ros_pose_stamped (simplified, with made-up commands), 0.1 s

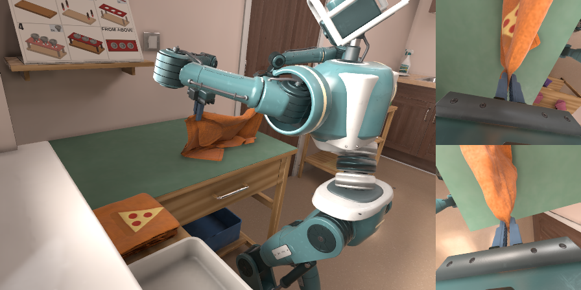R 476 -181 185, 17 0 -99, 99 1 17, 7. L 466 214 184, 17 2 -99, -99 0 -17, 6. Base. Camera -373 836 516, 69 -61 -39, -64 -77 7
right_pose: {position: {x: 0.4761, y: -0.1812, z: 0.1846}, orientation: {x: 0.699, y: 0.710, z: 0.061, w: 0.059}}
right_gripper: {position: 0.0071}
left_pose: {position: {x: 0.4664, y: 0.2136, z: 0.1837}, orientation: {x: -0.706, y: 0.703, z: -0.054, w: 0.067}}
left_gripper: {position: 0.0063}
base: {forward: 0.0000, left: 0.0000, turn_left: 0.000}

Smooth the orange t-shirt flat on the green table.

right_pose: {position: {x: 0.4920, y: -0.1891, z: 0.2138}, orientation: {x: 0.698, y: 0.708, z: 0.075, w: 0.074}}
right_gripper: {position: 0.0050}
left_pose: {position: {x: 0.4841, y: 0.2157, z: 0.2133}, orientation: {x: -0.705, y: 0.701, z: -0.069, w: 0.080}}
left_gripper: {position: 0.0054}
base: {forward: 0.0002, left: -0.0002, turn_left: 0.000}
